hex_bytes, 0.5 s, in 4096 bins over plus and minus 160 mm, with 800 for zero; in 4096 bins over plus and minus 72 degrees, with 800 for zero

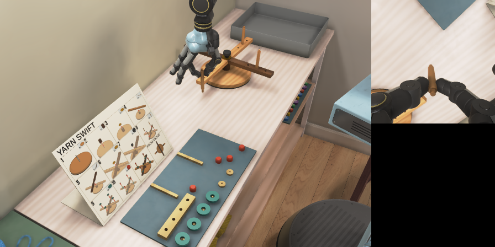R 55 791 1207, 0 100 0, -97 0 -23, 6, tips 0 -17 175, 30 95 176, 0 12 177, -30 103 173. Base. Camera 1006, 0 65 76, 100 1 0

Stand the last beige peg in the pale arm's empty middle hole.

29E57778C800800800FFF800800800800800800800800800800800800800800800
